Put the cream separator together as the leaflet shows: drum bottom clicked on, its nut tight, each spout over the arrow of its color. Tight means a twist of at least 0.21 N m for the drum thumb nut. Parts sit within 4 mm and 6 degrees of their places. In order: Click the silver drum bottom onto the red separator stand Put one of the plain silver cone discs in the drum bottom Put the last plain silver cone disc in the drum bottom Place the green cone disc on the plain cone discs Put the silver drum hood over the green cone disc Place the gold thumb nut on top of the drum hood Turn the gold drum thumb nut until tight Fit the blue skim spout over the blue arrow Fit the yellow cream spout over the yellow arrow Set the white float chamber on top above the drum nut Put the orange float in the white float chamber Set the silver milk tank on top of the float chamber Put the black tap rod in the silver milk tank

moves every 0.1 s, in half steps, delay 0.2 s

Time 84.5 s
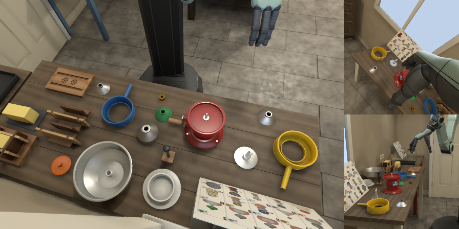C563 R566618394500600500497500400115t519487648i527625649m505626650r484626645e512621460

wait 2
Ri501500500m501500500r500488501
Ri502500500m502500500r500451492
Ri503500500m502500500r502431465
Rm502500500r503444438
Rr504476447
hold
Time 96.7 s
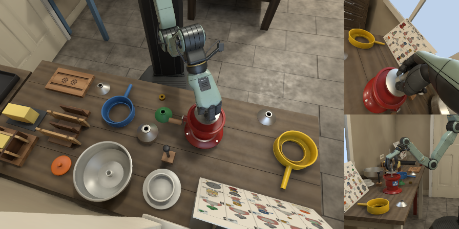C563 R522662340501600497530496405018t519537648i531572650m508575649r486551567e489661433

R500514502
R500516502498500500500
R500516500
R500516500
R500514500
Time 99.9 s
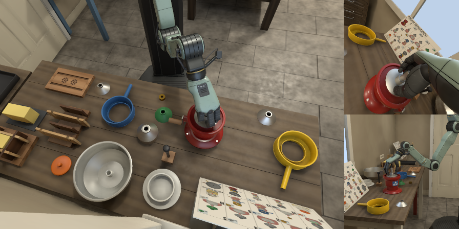C563 R522670340502600496530495405046t520523649i531588650m508588649r486549580e488664437

R500462500
R500442500
R500428500
R500424500
R504426501
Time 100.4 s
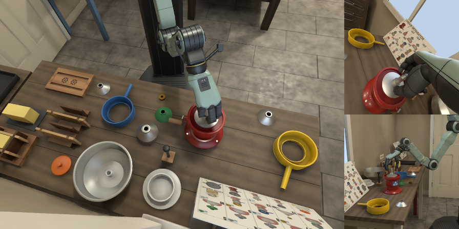C563 R522660340502600495530495405046t520523649i531588650m508588649r486549580e489661434

R526442504502498500500
R553462510500496500500
R579488516500492502500
R598510519500490502500
R604522519498488502500
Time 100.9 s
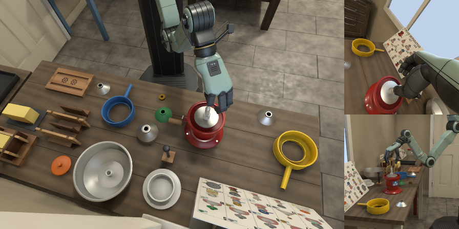C563 R530645342502600495532495405046t520523649i531588650m508588649r486549580e494653425

R604528519498488502500
R602532519498486500500
R600536521496486499500
R598542521496486499500
R596548518498486500500
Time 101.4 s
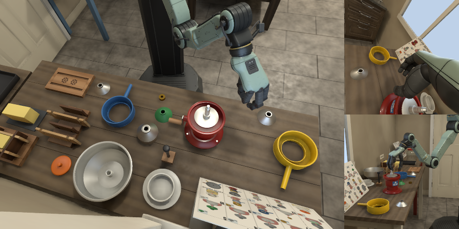C563 R558652347500600495543495410046t520523649i531588650m508588649r486549580e507653430

R592556518498488500500
R586562517496490499500
R577572515496492499500
R565582512498492498500
R549590509498494498500
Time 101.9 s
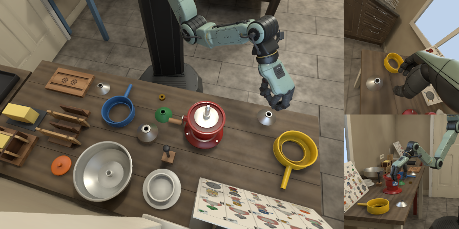C563 R584667352499600493553494415046t520524649i531588650m508588649r486549580e516653436

R533590507498496498500
R518574505
R506550501
R500526500
hold
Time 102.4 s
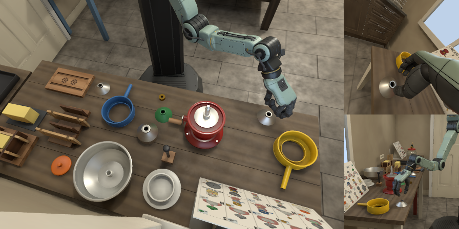C563 R595689354500600492556494418046t520524649i531588650m508588649r486549580e517655441

hold
R498500500
hold
hold
R498512498
R498524498
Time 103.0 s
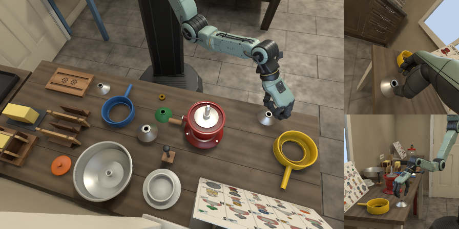C563 R594691354500600492556493418046t520524649i531588650m508588649r486549580e517656442

R498532500500498502500
R500532500
R500532500
R500526500
R498516502
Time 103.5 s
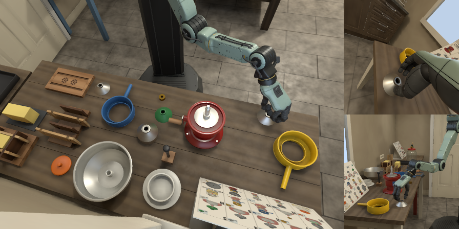C563 R594698353500600492557494418046t520524649i531588650m508588649r486549580e516657442

hold
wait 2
Rt500502500i500499500m500499500
Rt500505500i500496500m500496500
hold
Rt500504500i500496500m500496500
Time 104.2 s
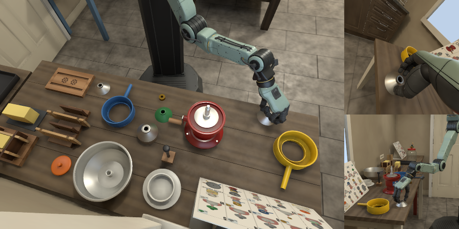C563 R594701354500600492557493418044t520525649i531588650m508587649r486549580e515658443

Rt500504500i500496500m500496500
Ri500496500m501496500
Rt500504500i500496500m501496500
Rt500504500i500496500m500496500
Rt500504500i500496500m500496500
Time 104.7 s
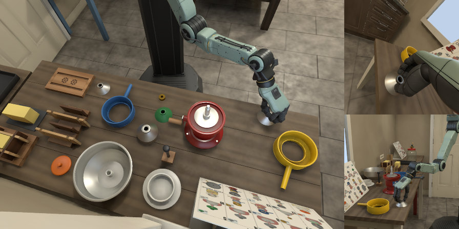C563 R594701354500600492557493418031t520531649i531581650m508581649r486549580e515658443

Rt499504500i500496500m500496500
Rt499504500i500496500m500496500
Rt499500500i500501500m499500500
Rt501505498i500499499m500498499r500500499
Rt501510497i499497499m500496498r500500496
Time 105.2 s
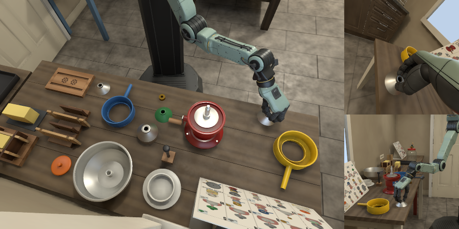C563 R594701354500600492557493418022t519535649i531576650m508576650r486549580e515658443

Rt501513497i499495499m500495498
Rt501511497i499495499r500500496
Rt501511497m500494498r500500497
Rr500500497
Rr500501497
R500498500r500501497
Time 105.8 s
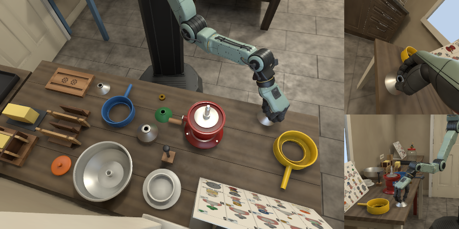C563 R594701354500600492557493418020t520537648i531576650m508576649r486549574e515658443

R500484500
R500464498i499494498r500501497
R496436497
R488414498500502500500
R477402495t500507498i500497500m499494498r500501499
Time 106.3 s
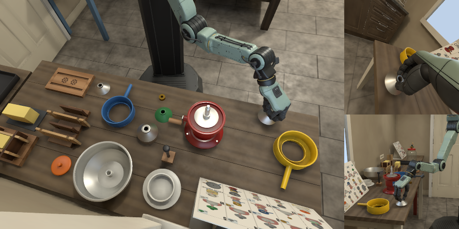C563 R594697353500600492557493418020t520537648i531576650m508576649r486550570e516657443

R465400493500504500500t500507498m499495498r500501499
R453406491
R443412490502504500500
R433418486502506500500
R425426485502506502500
